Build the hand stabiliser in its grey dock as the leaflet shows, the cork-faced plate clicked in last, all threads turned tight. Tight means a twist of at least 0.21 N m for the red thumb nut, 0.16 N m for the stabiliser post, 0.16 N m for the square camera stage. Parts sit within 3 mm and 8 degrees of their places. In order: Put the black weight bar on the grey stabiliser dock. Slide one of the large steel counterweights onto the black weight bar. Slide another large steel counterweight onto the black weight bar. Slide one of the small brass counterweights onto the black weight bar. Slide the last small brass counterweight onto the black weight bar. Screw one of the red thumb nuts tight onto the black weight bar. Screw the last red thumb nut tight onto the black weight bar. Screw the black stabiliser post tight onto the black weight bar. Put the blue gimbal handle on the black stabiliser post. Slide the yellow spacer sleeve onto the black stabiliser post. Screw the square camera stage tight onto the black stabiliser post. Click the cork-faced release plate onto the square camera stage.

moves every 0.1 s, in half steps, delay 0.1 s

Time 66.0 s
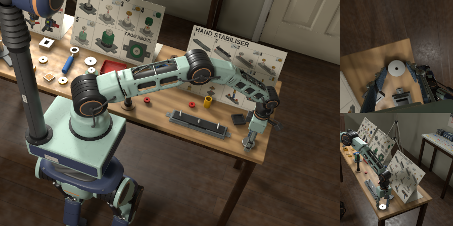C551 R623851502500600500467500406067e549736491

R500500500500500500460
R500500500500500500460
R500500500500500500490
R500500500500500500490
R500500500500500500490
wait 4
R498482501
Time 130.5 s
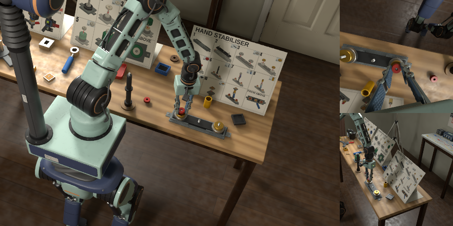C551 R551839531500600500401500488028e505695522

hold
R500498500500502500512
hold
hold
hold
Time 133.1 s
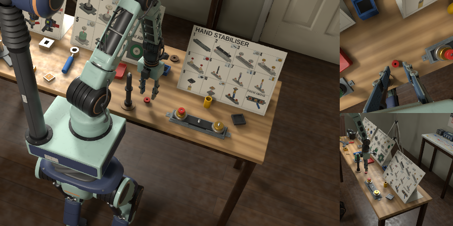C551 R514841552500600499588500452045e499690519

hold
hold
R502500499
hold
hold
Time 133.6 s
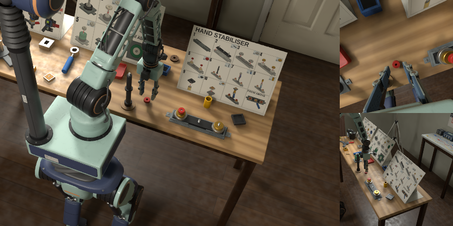C551 R514842553500600500589500455045e499691521

hold
R500520500
R500540500500500500495
R500542500
R502532499
R500518500
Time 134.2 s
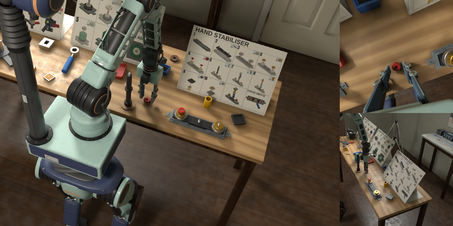C551 R514848553500600499589500455039e501696525

hold
R500500500
R500500500500500500460
hold
R500500500
hold
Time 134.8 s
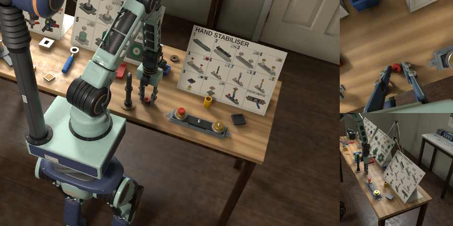C551 R514851553500600500589500455040e502698527

hold
hold
hold
hold
hold
hold
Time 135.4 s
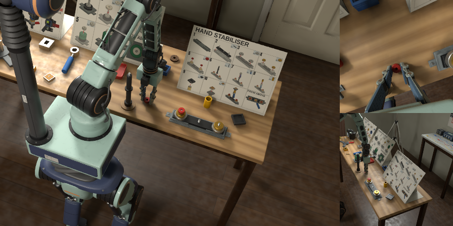C551 R514851553500600500589500455028e502698527

hold
hold
R502480499500498500500
R505456496500492500500
R527440486500474500500
R554438473501454502500
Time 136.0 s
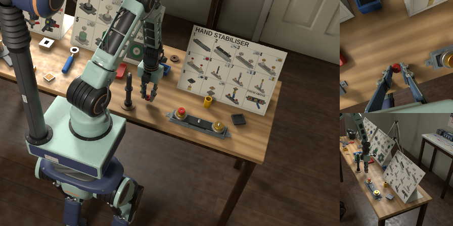C551 R515844552500600500591499460028e501694523

R575446465501438502500
R586458461500426500500
R592468457500416500500
R595474456500410500500
R595478454500406500500
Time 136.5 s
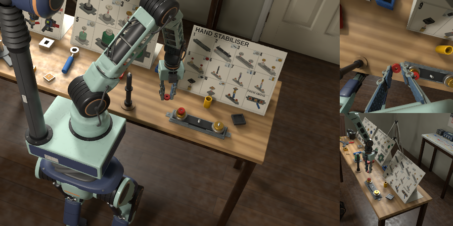C551 R537832542500600500597500524028e513688502

R595480454499402498500
R593484455501402498500
R595484456502402499500
R597486454500404500500
R595490454499408498500
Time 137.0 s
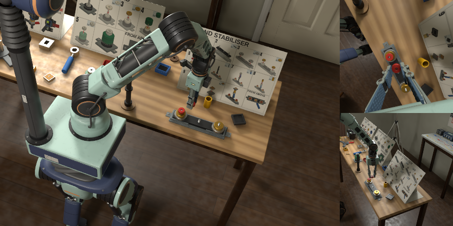C551 R563827530499600500541500591028e527693481

R595496456499414498500
R595502456499422498500
R584518460502434499500e540558454
R567532467502448499500e536558466
R542538479499466498500e526544484
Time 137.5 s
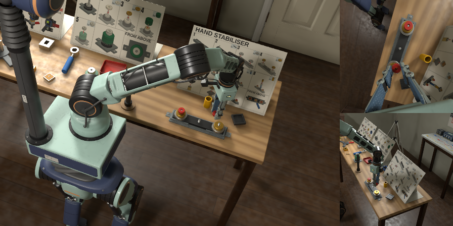C551 R587828519499600500472500596028e539706466

R517532495499482498500
R502518501
hold
hold
hold
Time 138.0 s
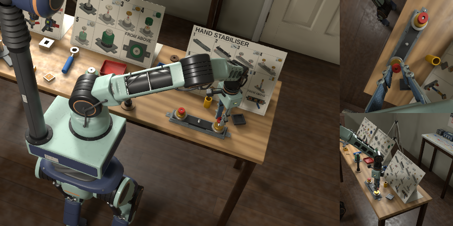C551 R591834517500600500460500592028e543713463

hold
R500504500
R499506498
R499506498
R499506498
R500510500
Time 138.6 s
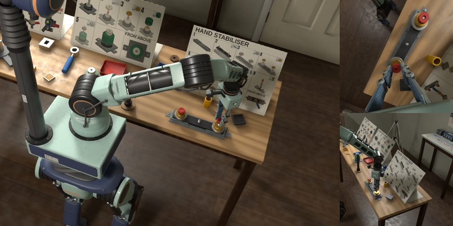C551 R590835517500600500460500592028e543714463

R500514500
R500514500
R500514500
hold
hold
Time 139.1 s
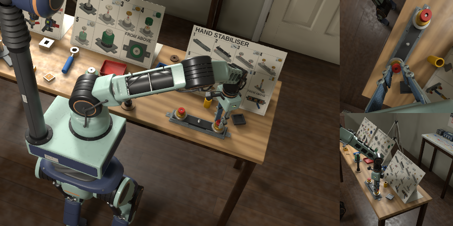C551 R590838517500600500460500592028e544716464

R500502500499550498500
R500502500500600500500
R500502500500618500500
R500502500498620501500
R500504500498620501500
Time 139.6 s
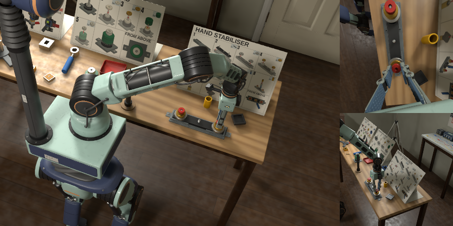C551 R590838517500600501528499596028e542712469

R499504498500620500500
R499504498500620500500e490488535
R499504498499622502500
R499504498499620502500
R499504498498620501500
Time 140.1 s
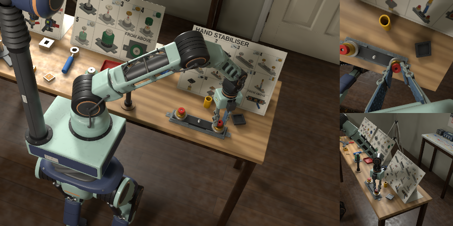C551 R590838517500600501599500516028e539708479

R499504498498620501500
R499504498499620502500
R499504498499620502500
R498504499499620502500
R498504499500620500500
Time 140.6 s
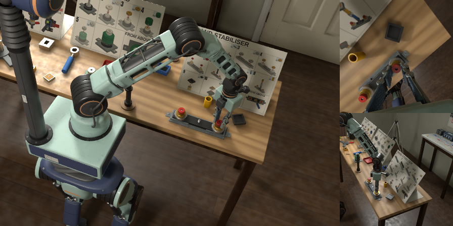C551 R591838517500600500558500418028e535705490

R498504499500620500500
R498504499501620502500
R498504499501620502500
R498504499501620502500e488508537
R498504501499620502500
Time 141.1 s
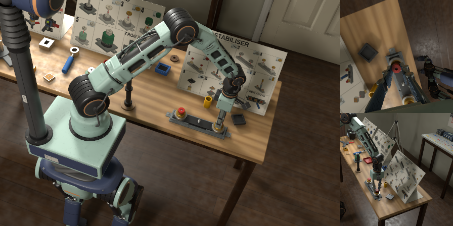C551 R591838517500600500452501412028e531705501

R498504501499620502500
R498504501500620500500
R498504501498620501500
R500504500499602502510
R500504500500522500500
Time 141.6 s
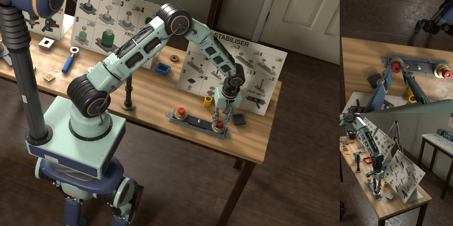C551 R591839517500600500400500504028e527708512

R498502501500432500500e511490474
R498500501500388500500
R500500500500380500500
R500500500500380500500
R500498500500380500500
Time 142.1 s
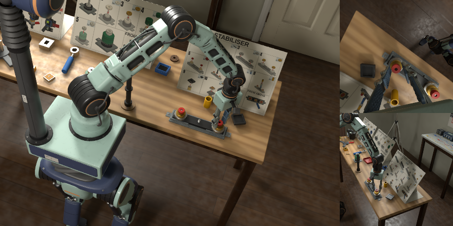C551 R590839517500600500421500439038e529707507

R500498500500378500500
R500500500500380500500
R500500500502382499500
R500500500502382499500
R500500500500382500500
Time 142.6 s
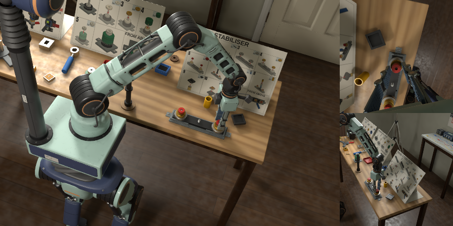C551 R590839517500600500521500402038e533705497

R500500500500380500500e517504453
R500500500500380500500
R499500498500382500500
R500500500500382500500
R500500500500382500500
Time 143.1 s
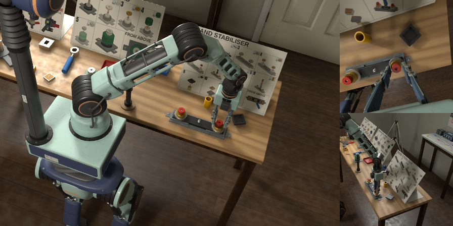C551 R590839517500600500597500476038e537706485

R500500500500380500500
R500500500500380500500
R500500500500382500500
R500500500502382499500
R500500500502380499500
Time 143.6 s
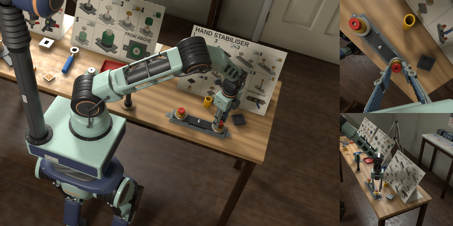C551 R590839517500600500563500577038e541709475

R500500500500380500500e514524456
R500500500500380500500
R500500500500390500500
R500500500500430500500
R498500501500474500500
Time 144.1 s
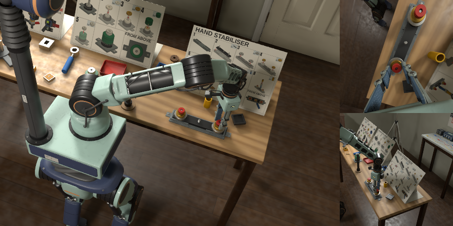C551 R590839517500600500465500594038e544715465

R500500500
hold
R500500500500510500462
R500500500500550500500
R501500502500594500500
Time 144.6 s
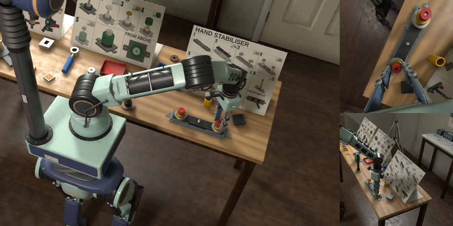C551 R590839517500600500467500594035e544716464

R500500500500616500500
R500500500500620500500
R500500500500620500500
R500500500500620500500e489486533
R499500498500622500500
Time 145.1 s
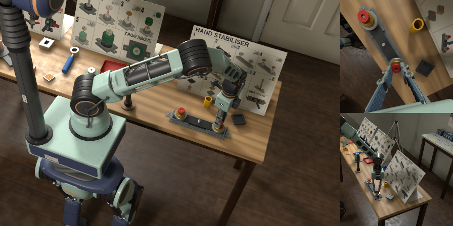C551 R590839517500600500567500574027e541710473

R499502498501620502500
R499502498499618502500
R499502498498618501500
R499502498498620501500
R499502498499622502500
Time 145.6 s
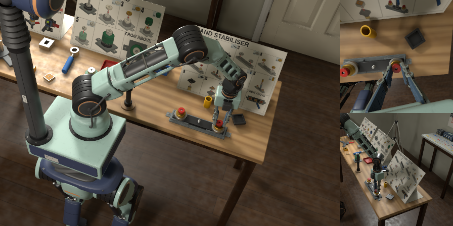C551 R591839517501600501596500472027e538707483

R499502498499620502500
R498502499499620502500
R498502499500620500500
R498502499500620500500
R498502499501618502500
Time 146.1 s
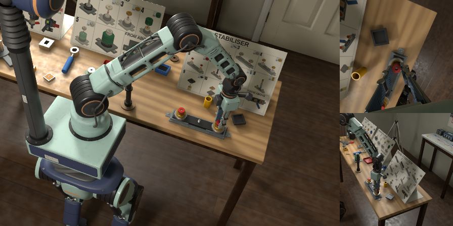C551 R591839517501600500516500401027e533705495

R498502499499618502500
R498502499499620502500e488506537
R498502499500620500500
R498502501500618500500
R498502501499620502500
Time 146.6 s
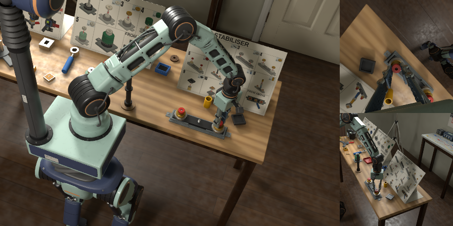C551 R591839517500600501418501442027e529706505

R498502501499620502500
R498502501498604501511
R500502500498520501500
R499502498500430500500
R502500499500388500500
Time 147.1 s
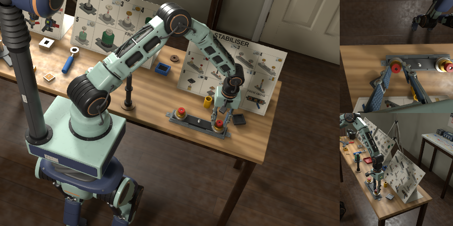C551 R590839517500600500400500500038e526708514

R500498500500380500500
R501498502500378500500
R500498500500380500500
R500500500500380500500e519494452
R500500500500380500500
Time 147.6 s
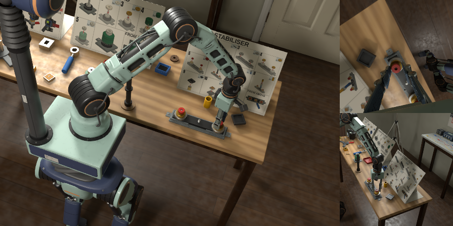C551 R590839517500600500456500410038e530706504

R502498499502380499500
R501500502500382500500
R500500500500382500500
R500500500500380500500
R499500498500380500500
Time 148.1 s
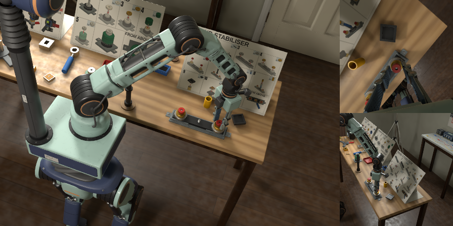C551 R590839517500600500561500421038e535705492

R500500500500380500500
R500500500500380500500
R500500500500378500500
R498500501500380500500
R500500500500380500500
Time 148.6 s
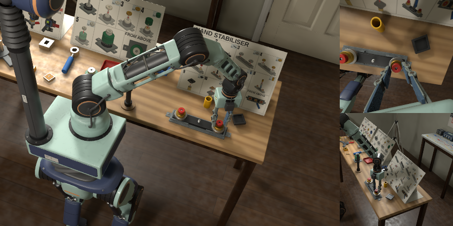C551 R590839517500600500598500521038e538707481

R500500500500380500500
R500500500500380500500e515520454
R500500500500382500500
R500500500500380500500
R500500500500380500500
